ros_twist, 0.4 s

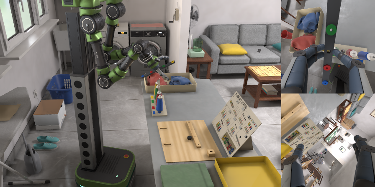R 541 -170 1292, 62 61 -49, -20 73 65, 126, tips 0 -75 146, 12 74 147, -12 74 147. L 408 232 1124, 36 44 -82, 35 -88 -32, 19, tips 0 20 145, 12 -16 146, -12 -16 146. Base. Camera 782 -1794 1932, -22 87 -45, 97 24 0

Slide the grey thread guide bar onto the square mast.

right_twist: {linear: {x: 0.000, y: 0.000, z: 0.000}, angular: {x: 0.00, y: 0.00, z: 0.00}}
right_gripper: {position: 0.126}
right_thumb: {thumb_x: 0.000, thumb_y: 0.000, thumb_z: 0.000}
right_index: {index_x: 0.000, index_y: 0.000, index_z: 0.000}
right_middle: {middle_x: 0.000, middle_y: 0.000, middle_z: 0.000}
left_twist: {linear: {x: -0.003, y: -0.011, z: -0.007}, angular: {x: 0.57, y: -0.06, z: -0.91}}
left_gripper: {position: 0.004}
left_thumb: {thumb_x: 0.000, thumb_y: 0.000, thumb_z: 0.000}
left_index: {index_x: 0.000, index_y: 0.000, index_z: 0.000}
left_middle: {middle_x: 0.000, middle_y: 0.000, middle_z: 0.000}
cmd_vel: {linear: {x: 0.000, y: 0.000}, angular: {z: 0.000}}
